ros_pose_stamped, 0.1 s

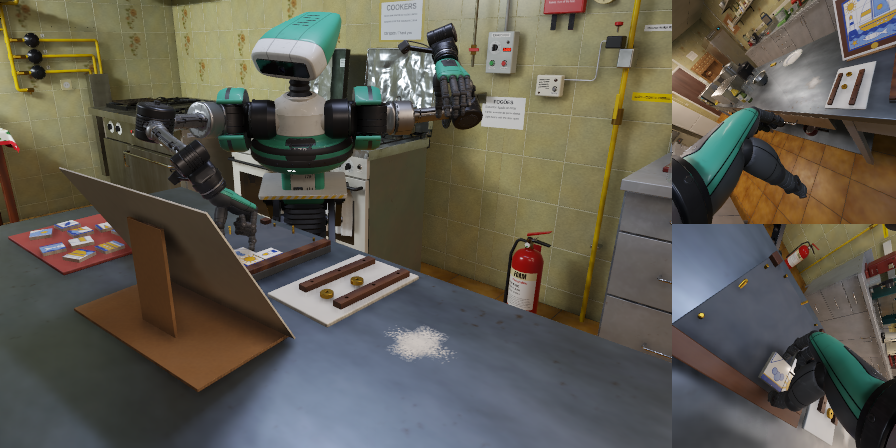R 581 -124 45, 32 9 -94, -68 71 -17, 37, tips 14 11 125, 15 82 125, 6 44 67, -10 41 59, -22 40 54. L 379 366 307, 16 0 -99, -99 0 -16, 96, tips 15 12 123, 21 -106 124, 4 -106 125, -13 -107 122, -28 -104 102. Base. Camera 1627 68 468, -94 2 -34, 3 100 -1
right_pose: {position: {x: 0.5813, y: -0.1241, z: 0.0448}, orientation: {x: -0.380, y: 0.909, z: -0.022, w: 0.169}}
right_gripper: {position: 0.0372}
right_thumb: {thumb_x: 0.0142, thumb_y: 0.0108, thumb_z: 0.1245}
right_index: {index_x: 0.0151, index_y: 0.0815, index_z: 0.1254}
right_middle: {middle_x: 0.0063, middle_y: 0.0443, middle_z: 0.0675}
right_ring: {ring_x: -0.0103, ring_y: 0.0413, ring_z: 0.0594}
right_little: {little_x: -0.0217, little_y: 0.0399, little_z: 0.0536}
left_pose: {position: {x: 0.3790, y: 0.3663, z: 0.3069}, orientation: {x: -0.707, y: 0.703, z: -0.055, w: 0.056}}
left_gripper: {position: 0.0960}
left_thumb: {thumb_x: 0.0150, thumb_y: 0.0120, thumb_z: 0.1231}
left_index: {index_x: 0.0211, index_y: -0.1057, index_z: 0.1242}
left_middle: {middle_x: 0.0040, middle_y: -0.1062, middle_z: 0.1253}
left_ring: {ring_x: -0.0125, ring_y: -0.1069, ring_z: 0.1215}
left_little: {little_x: -0.0281, little_y: -0.1044, little_z: 0.1022}
base: {forward: 0.0000, left: 0.0000, turn_left: 0.000}

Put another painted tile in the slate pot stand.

right_pose: {position: {x: 0.5909, y: -0.1321, z: 0.0443}, orientation: {x: -0.380, y: 0.909, z: -0.022, w: 0.169}}
right_gripper: {position: 0.0367}
right_thumb: {thumb_x: 0.0146, thumb_y: 0.0117, thumb_z: 0.1245}
right_index: {index_x: 0.0152, index_y: 0.0818, index_z: 0.1254}
right_middle: {middle_x: 0.0063, middle_y: 0.0439, middle_z: 0.0728}
right_ring: {ring_x: -0.0098, ring_y: 0.0395, ring_z: 0.0636}
right_little: {little_x: -0.0213, little_y: 0.0396, little_z: 0.0578}
left_pose: {position: {x: 0.3793, y: 0.3661, z: 0.3068}, orientation: {x: -0.706, y: 0.703, z: -0.055, w: 0.056}}
base: {forward: -0.0001, left: -0.0002, turn_left: 0.000}
